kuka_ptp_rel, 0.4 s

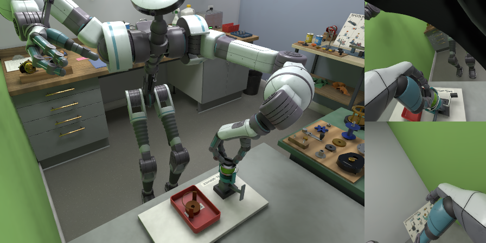R joints 56 140 -25 135 -55 -13 -108, 594 -349 518, 57 73 -38, 82 -54 19, 119, tips 21 -14 152, 30 130 154, 6 130 155. L joints 117 31 -82 81 123 -91 -82, 727 48 173, -1 -1 -100, 69 72 -1, 22, tips 24 -38 153, 33 -80 154, 8 -81 153. Torso joints 378. Base. Camera 1271 -335 735, -78 31 -54, 37 93 0

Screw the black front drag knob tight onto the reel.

L: PTP_REL {A1 0.04, A2 -2.76, A3 0.15, A4 -2.65, A5 -0.61, A6 -6.45, A7 -7.94}
L: GRIP(7.1)
L: SET_thumb({thumb_x -1.8, thumb_y 0.6, thumb_z -0.6})
L: SET_index({index_x 0.3, index_y -1.0, index_z 0.6})
